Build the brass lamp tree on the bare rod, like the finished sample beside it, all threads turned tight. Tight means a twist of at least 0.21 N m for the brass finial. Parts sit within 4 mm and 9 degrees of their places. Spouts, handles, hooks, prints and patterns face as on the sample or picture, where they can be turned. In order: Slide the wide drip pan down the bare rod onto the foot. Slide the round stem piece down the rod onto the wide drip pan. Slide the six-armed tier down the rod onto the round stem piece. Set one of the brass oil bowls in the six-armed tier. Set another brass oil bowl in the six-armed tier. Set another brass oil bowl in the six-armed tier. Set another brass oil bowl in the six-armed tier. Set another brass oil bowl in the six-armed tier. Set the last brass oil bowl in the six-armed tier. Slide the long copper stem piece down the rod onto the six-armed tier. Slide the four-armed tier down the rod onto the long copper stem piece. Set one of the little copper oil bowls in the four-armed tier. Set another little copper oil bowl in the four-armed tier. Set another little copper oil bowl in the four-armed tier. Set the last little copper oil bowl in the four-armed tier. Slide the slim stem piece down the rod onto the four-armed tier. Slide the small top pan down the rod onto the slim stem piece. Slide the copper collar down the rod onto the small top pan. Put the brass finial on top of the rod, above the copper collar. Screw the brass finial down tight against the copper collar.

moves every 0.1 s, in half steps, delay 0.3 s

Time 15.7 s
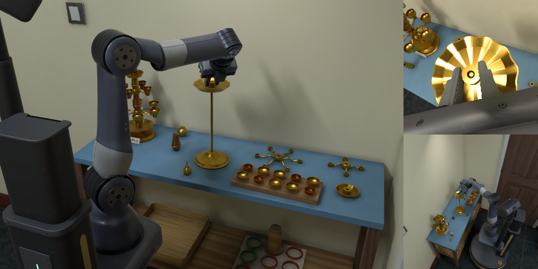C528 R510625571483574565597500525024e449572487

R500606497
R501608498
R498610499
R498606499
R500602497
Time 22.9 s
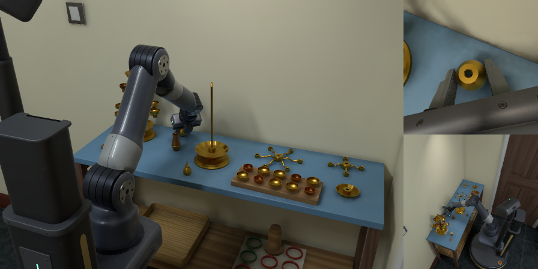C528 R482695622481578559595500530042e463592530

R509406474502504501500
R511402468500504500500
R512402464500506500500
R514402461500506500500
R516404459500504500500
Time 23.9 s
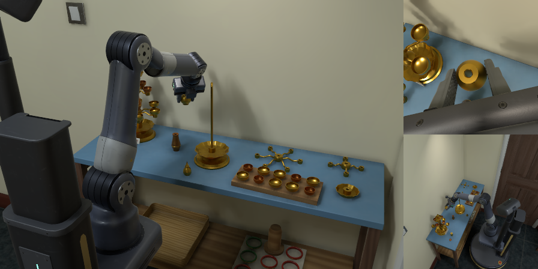C528 R487651608485578561597500523042e453576505

R531414453
R533414450
R534418445500502500500
R536424442
R541442436500502500500
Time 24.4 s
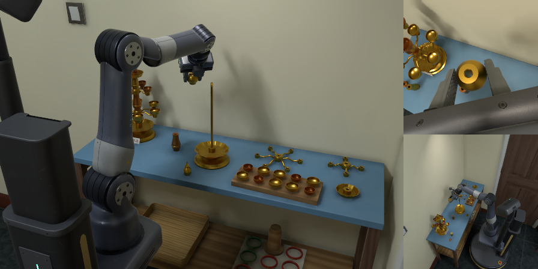C528 R494627596486578561598500522042e450573494

R545458431
R541488436500502500500
R534514448
R518526469
R508526486
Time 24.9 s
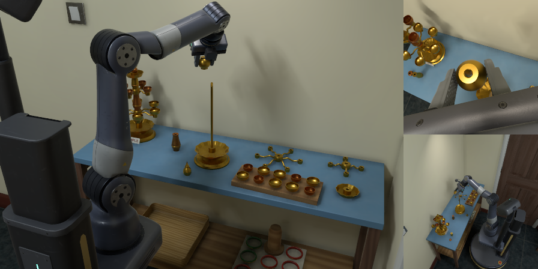C528 R505609579487578561598500520042e449572488

hold
R500504500
hold
hold
R498510499
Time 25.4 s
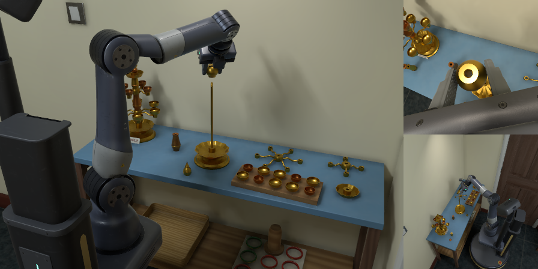C528 R510614571488578561598500520042e448572486

R498522499
R498526499
R500524500
R500524500
R501530498
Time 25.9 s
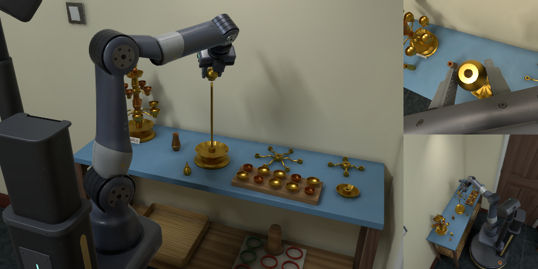C528 R510618572488578561598500520042e448572486

R501548498
R498568499
R498586499
R501596498
R501602498
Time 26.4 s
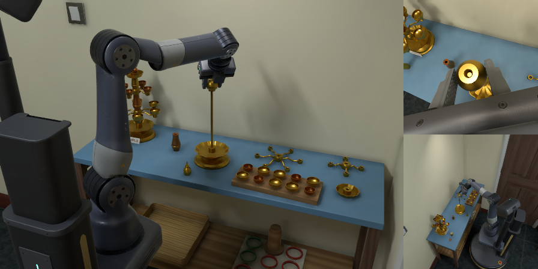C528 R510628572487578561598500520042e449572487

R501602498
R498604499
R498602499
R501596498
R501588498
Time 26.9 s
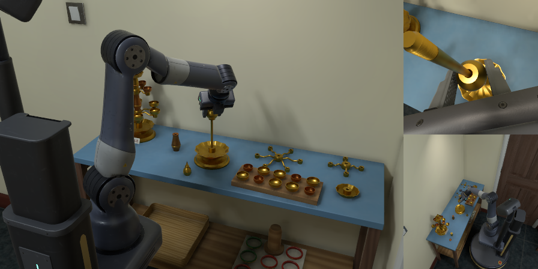C528 R510659572487578562598500520042e456574492

R501566498
R500542497
R500522497
R500508500500500500516
hold
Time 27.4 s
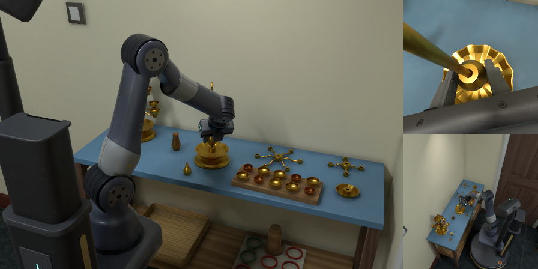C528 R510679572487578561598500520042e465577498

hold
hold
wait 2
R502490491
R504478481
R512470464
